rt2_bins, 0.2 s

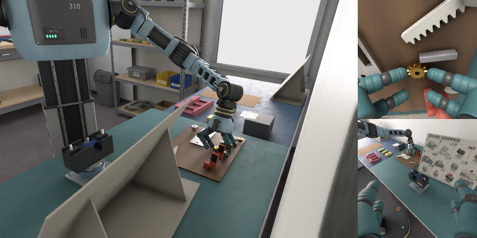R 325 -301 352, 30 83 -48, 93 -37 -6, 112, tips 19 -66 131, 19 66 131, -19 66 131, -19 -66 131. L 528 349 6, 10 -29 -95, 95 31 0, 24, tips 19 20 109, 19 -20 109, -19 -20 109, -19 20 109. Base. Camera 1032 -160 460, -74 52 -42, 56 83 4

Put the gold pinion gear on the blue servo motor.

0 128 128 128 128 128 128 0 128 128 128 128 128 128 128 128 128 128 128 128 128 128 128 128 128 128 214 128 127 128 128 129 128 128 131 128 128 125 128 128 128 128
